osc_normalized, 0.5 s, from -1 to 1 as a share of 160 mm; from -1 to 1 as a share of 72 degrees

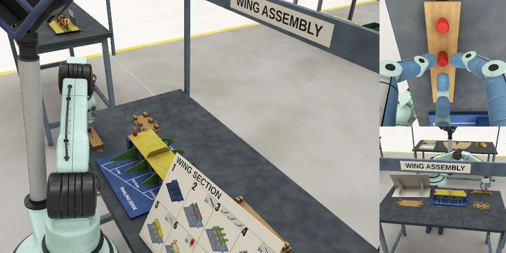R 177 630 61, 0 0 -100, 87 -50 0, 22, tips 0 -19 146, 17 10 146, -17 10 146. Base. Camera -125 -774 939, 42 73 -54, 87 -50 1

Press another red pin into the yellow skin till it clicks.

[-0.001, -0.001, -0.107, 0.000, 0.000, 0.000, 0.85, 0.000, 0.047, 0.000, -0.032, -0.016, 0.001, 0.008, -0.008, 0.001, 0.000, 0.000, 0.000]
